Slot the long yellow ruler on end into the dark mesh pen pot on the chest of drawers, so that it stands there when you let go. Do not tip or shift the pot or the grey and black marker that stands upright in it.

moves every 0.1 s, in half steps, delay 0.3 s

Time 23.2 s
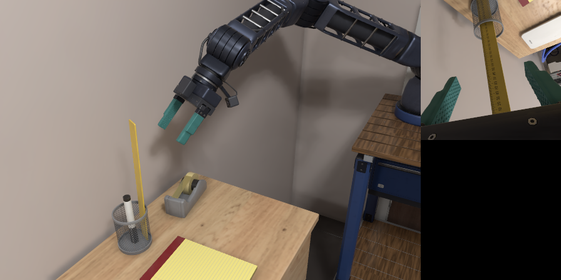C528 R474595433441572464552501415085e576546560

hold
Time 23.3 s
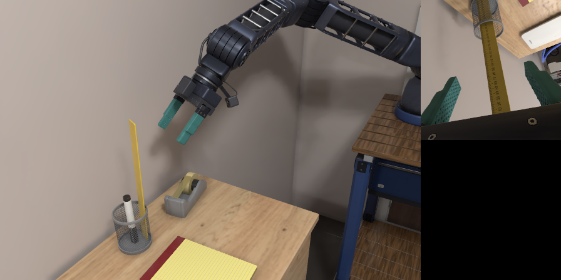C528 R474595433441572464552501415085e576546560

done
